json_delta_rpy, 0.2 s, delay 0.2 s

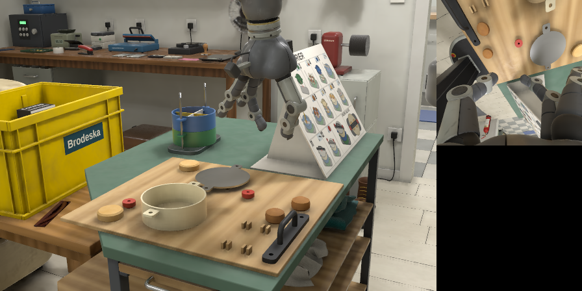R 430 186 167, -3 -17 -98, 93 -35 3, 46, tips 0 -36 176, 30 122 160, 0 33 178, -30 125 157. Base. Camera 59 1044 415, 48 -83 -30, -87 -50 -2

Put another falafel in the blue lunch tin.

{"arm": {"position": {"x": -20.4, "y": 5.9, "z": -30.8}, "rotation": {"roll": 0.0, "pitch": 0.3, "yaw": -2.8}}}
